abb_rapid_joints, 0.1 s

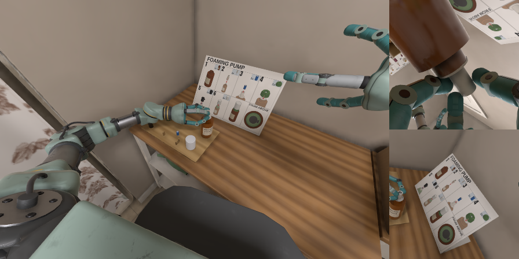R joints 85 55 -45 140 -137 80 -60, 466 -123 1227, 74 60 -29, 62 -79 -4, 142, tips 0 -82 147, 71 41 147, -71 41 147. L joints 47 52 -59 90 -34 45 -19, 558 141 952, 33 -94 -4, 94 33 4, 19, tips 0 31 148, 9 -5 146, -11 -4 146. Torso joints 332. Base. Head 20 47. Camera 100 28 1366, 64 23 -73, 34 -94 0
T_ROB_R: MoveAbsJ [84.7,55.4,-44.9,140.3,-136.5,79.8,-60.2], vmax, fine, tool0;
T_ROB_R: g_MoveTo 142.1;
T_ROB_R: Set_thumb [0.0,-81.8,146.7];
T_ROB_R: Set_index [70.7,40.8,146.7];
T_ROB_R: Set_middle [-70.7,40.8,146.7];
T_ROB_L: MoveAbsJ [47.1,52.1,-59.3,90.5,-34.3,44.7,-18.6], vmax, fine, tool0;
T_ROB_L: g_MoveTo 19.2;
T_ROB_L: Set_thumb [0.0,30.8,148.5];
T_ROB_L: Set_index [9.3,-4.7,146.3];
T_ROB_L: Set_middle [-10.7,-4.4,145.6];
Set_torso [331.8];
Set_base [0.0,0.0,0.0];
Set_head [20.1,47.0];

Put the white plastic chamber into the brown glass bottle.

T_ROB_L: g_MoveTo 28.3;
T_ROB_L: Set_thumb [0.0,37.8,147.5];
T_ROB_L: Set_index [13.3,-7.7,146.3];
T_ROB_L: Set_middle [-14.7,-7.4,145.6];
Set_base [0.1,-0.1,0.0];
